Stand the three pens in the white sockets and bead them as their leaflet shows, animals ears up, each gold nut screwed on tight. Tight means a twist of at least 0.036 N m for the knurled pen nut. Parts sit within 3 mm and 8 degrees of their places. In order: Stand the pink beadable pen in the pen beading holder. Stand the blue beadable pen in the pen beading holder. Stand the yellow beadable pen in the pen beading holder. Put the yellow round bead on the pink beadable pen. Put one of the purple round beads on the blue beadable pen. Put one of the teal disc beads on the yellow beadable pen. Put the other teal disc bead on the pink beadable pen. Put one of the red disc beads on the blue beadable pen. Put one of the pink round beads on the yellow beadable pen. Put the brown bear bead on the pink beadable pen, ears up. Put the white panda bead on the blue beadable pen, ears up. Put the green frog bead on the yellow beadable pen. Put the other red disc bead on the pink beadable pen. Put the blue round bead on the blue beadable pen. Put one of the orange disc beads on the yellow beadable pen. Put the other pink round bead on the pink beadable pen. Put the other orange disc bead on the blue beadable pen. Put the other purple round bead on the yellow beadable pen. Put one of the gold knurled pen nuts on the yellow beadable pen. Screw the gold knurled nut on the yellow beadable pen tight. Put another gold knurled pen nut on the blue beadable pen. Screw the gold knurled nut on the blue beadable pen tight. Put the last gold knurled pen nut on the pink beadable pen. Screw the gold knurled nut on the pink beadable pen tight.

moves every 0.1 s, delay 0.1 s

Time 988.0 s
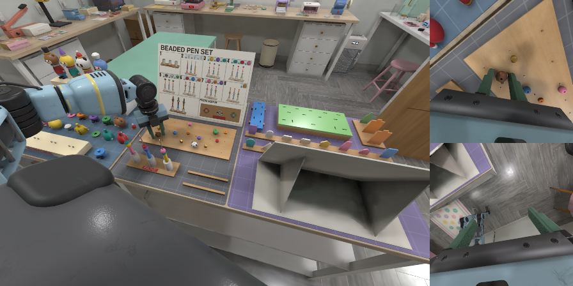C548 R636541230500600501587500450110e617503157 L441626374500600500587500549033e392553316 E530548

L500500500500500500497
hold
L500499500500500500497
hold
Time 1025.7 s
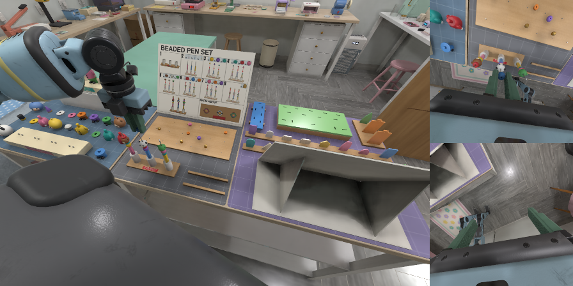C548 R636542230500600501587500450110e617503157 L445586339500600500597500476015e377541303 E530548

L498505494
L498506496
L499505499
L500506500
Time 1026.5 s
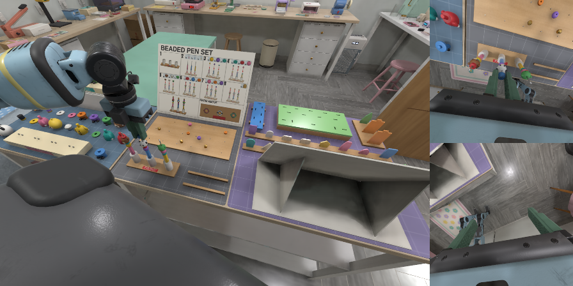C548 R636542230500600501587500450110e617503157 L444592338500600500597500476015e376542302 E530548

L500507500
L500502500
hold
hold
L500500500500500500514
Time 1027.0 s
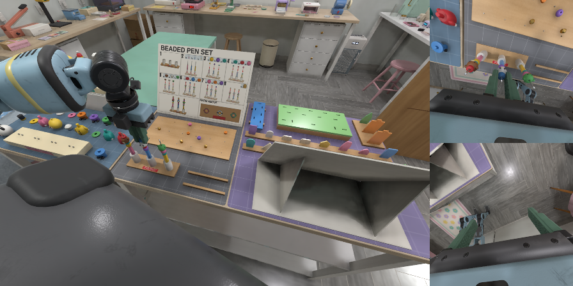C548 R636542230500600501587500450110e617503157 L444595338500600500597500476015e375543302 E530548

hold
hold
hold
L501499503
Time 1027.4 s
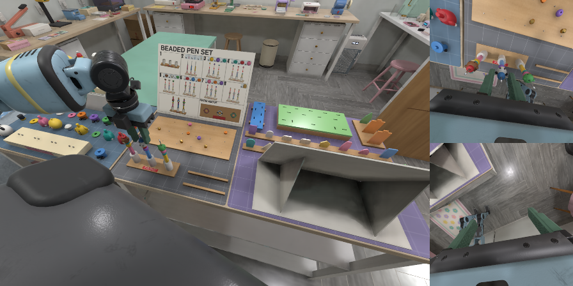C548 R636542230500600501587500450110e617503157 L444595338500600500597500476029e375543302 E530548

L503498509
L507498519
L514502530e518498520
L521508535500500500497e527500526
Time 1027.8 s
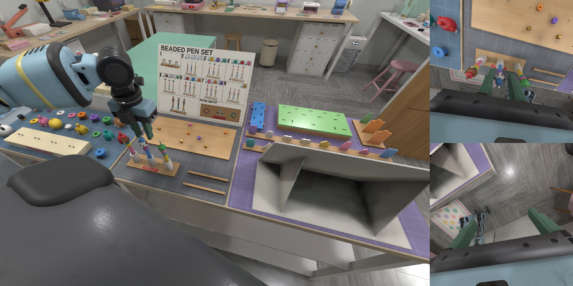C548 R636542230500600501587500450110e617503157 L446595344500600500597500476029e378543305 E530548

L526514536
L527520533500500500497
L528521534
L528522533501500500500
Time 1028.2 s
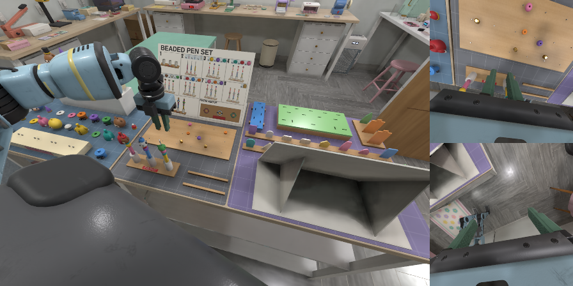C548 R636542230500600501587500450110e617503157 L457601359500600499597500476023e390544316 E530548

L528524532
L525527530
L522530527e533511513
L516528521e526509509
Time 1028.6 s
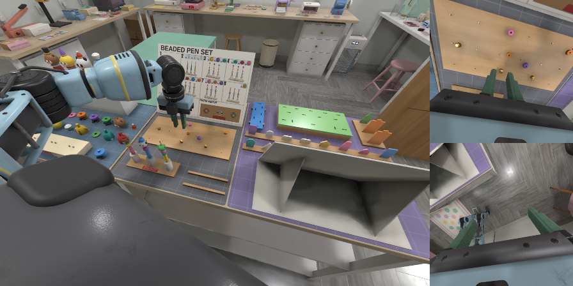C548 R636542230500600501587500450110e617503157 L468612372500600499597500476023e406549324 E530548

L509520513
L504512506
L502506503
hold
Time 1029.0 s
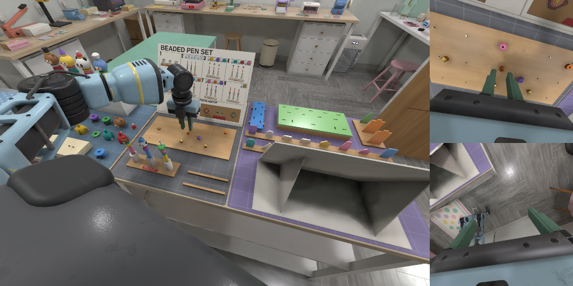C548 R636542230500600501587500450110e617503157 L472619377500600500597500476023e414552327 E530548

hold
L500500500
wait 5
L500504500
L500508500
L500512499
